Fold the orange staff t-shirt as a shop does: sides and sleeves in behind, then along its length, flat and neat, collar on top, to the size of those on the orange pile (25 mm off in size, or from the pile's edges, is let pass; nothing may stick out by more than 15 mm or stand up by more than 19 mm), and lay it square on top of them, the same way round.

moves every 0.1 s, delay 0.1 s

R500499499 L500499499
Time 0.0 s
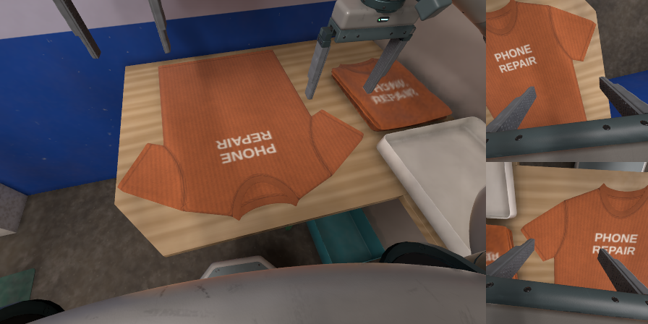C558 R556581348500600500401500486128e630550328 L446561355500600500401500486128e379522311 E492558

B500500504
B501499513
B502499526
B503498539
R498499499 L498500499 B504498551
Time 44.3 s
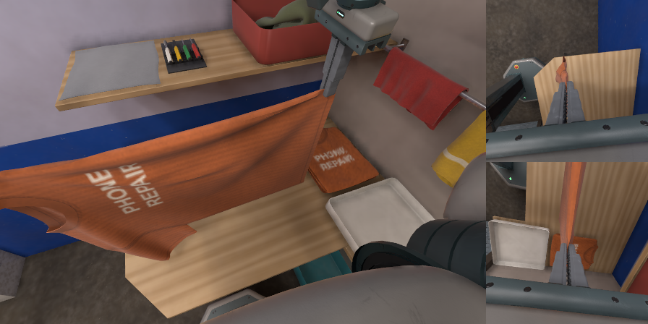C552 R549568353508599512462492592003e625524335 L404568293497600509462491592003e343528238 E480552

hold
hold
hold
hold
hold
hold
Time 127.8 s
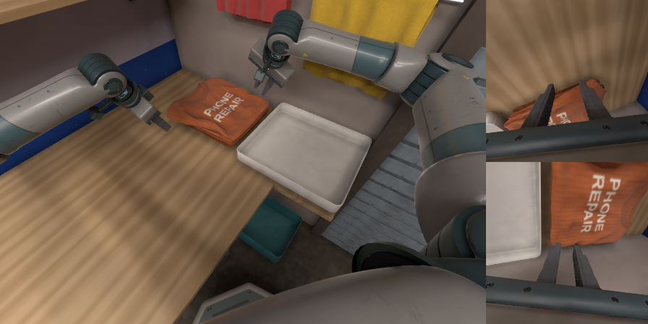C552 R518608414488586550425459552025e605562351 L434622386510589545427476564050e373570291 E480552

L492500504512519506500
L491501504512519506500
L492501504512520506500
L492502504512520506500
L493503504512520506500
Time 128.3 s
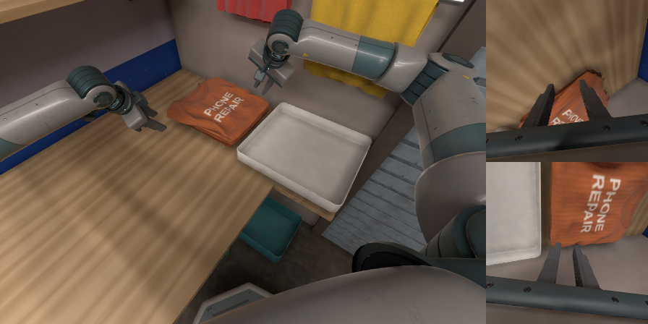C552 R518607414488586550425459552025e605562351 L431622388515582555446461574050e368571285 E480552

L492503504513519506500
L492503504513519506500
L492503504513519506500
L493503504512520506500
L493504504512520507500
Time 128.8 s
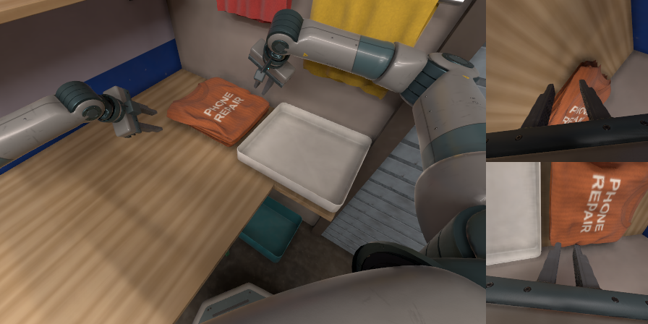C552 R518607414488586550425459552025e605562351 L428623390524575562470445578050e363573278 E480552

L493504505512520507500
L493504505513519506500
L493505504513519506500
L494505504513520506500
L495507506512520506500
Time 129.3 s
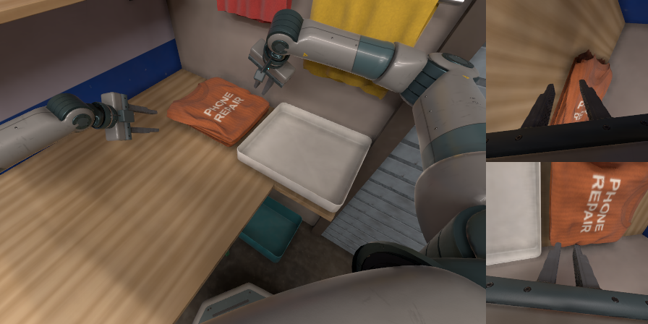C552 R518607414488586550425459552025e605562351 L426625392534567566495431572050e360575274 E480552

L497509508512520506500
L498512511512519506500
L501513513513519506500
L502514514512518506500
L503514514511517506500
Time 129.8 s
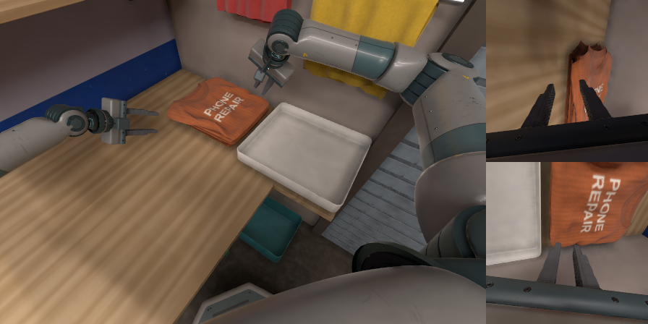C552 R518607414488586550425459552025e605562351 L424629396547560565519421559050e361578273 E480552

L503513512510514505500e518522512
L503511510508512504500
L502509508507510503500
L502507505505508503500
hold
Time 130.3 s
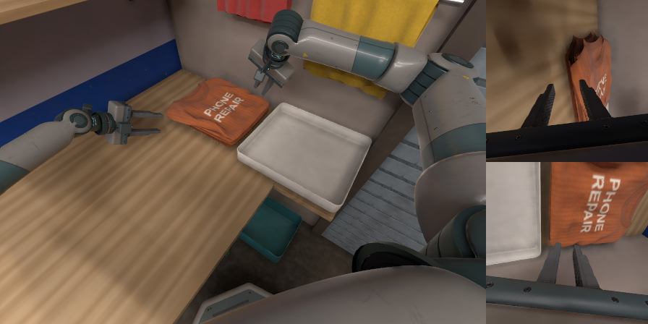C552 R518608414488586550425459552025e605562351 L425635401555555562534417544050e366586277 E480552

L501501501
hold
L500498500501500500500
hold
L500499499
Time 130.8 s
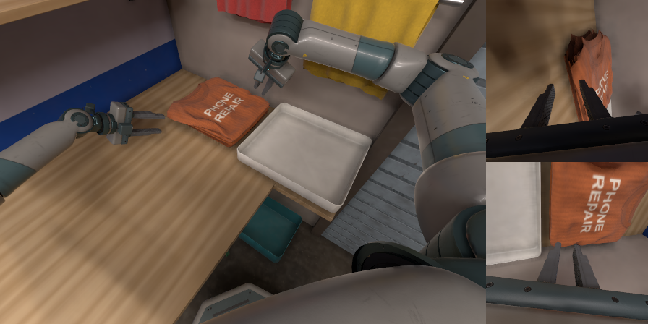C552 R518608414488586550425459552025e605562351 L426636402557555561537416540050e368588278 E480552

hold
L501499499500500500506
L504500503
L508500509
L513501515
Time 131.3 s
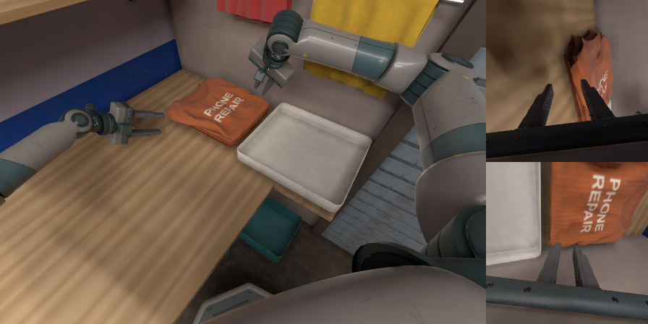C552 R518608414488586550425459552025e605562351 L426636402557554561537416540056e368588278 E480552

L517502520
L519502522
L519502522
L518502520
L516502517e522499521
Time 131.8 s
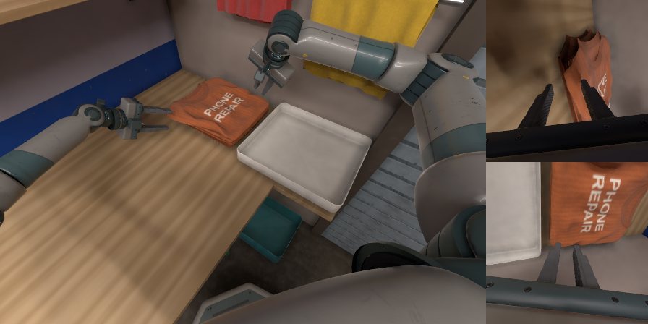C552 R518608414488586550425459552025e605562351 L431637409557554561537416540056e376589285 E480552

L511501511e516498515
Le509497510
L502499502
hold
hold
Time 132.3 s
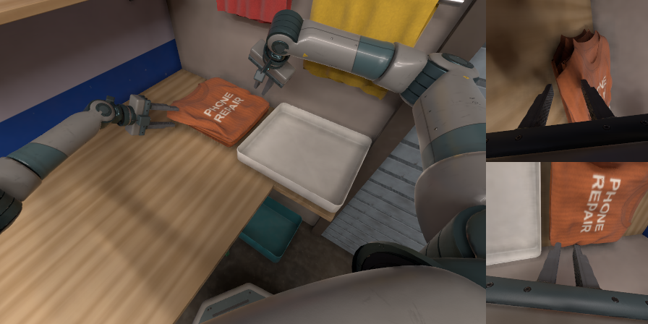C552 R518608414488586550425459552025e605562351 L436638414557554561537416540056e380589290 E480552

hold
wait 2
L500498499500500501491
L500497499500500501482
L501496500
L501496500500500500490
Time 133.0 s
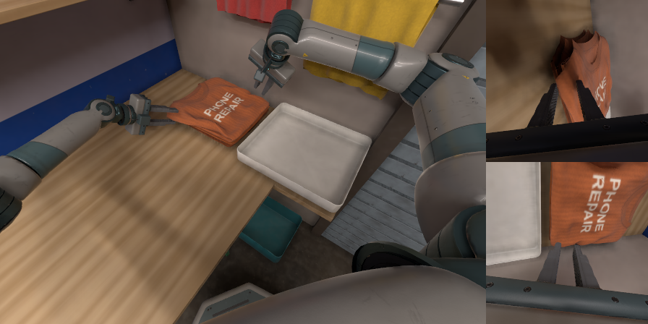C552 R518608414488586550425459552025e605562351 L436638415557555561537416540038e380588290 E480552

L501496500
L501496500500500500490
L501495499
L501495499500500500491
L501496499
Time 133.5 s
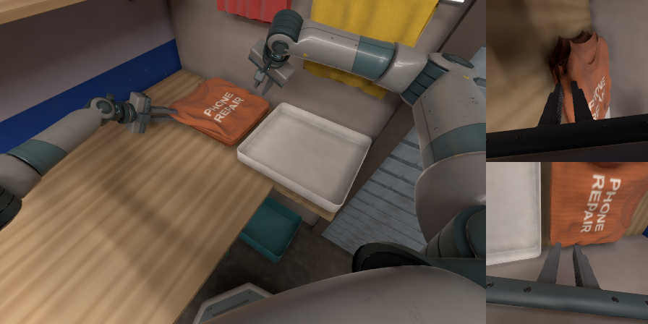C552 R518608414488586550425459552025e605562351 L436637415557555561537416540018e381587291 E480552

L500496500500500500495
L501496500
L501496500
hold
L500497499
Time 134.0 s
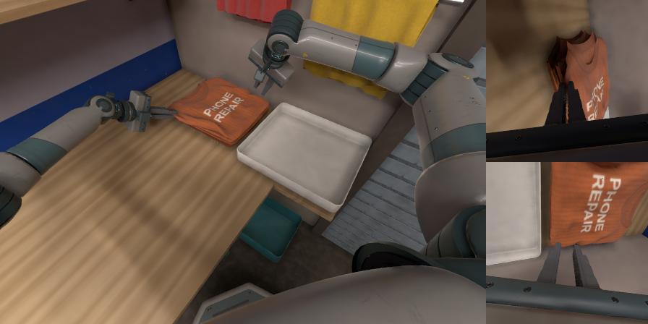C552 R518608414488586550425459552025e605562351 L436636416557555561537416540005e381587291 E480552

hold
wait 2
L501498500501500500500
L503498503501501500500
L506498506501502500500
L507498508501503499500
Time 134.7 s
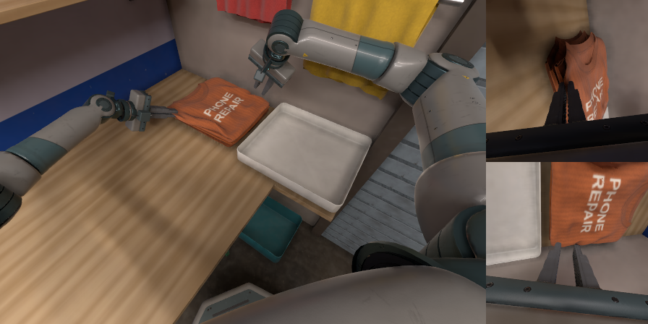C552 R518608414488586550425459552025e605562351 L437635416557555561537416540005e381587291 E480552

L508498509501503499500
L508498510501504499500
L509498510
L509497510501504500500
L509497508501503500500
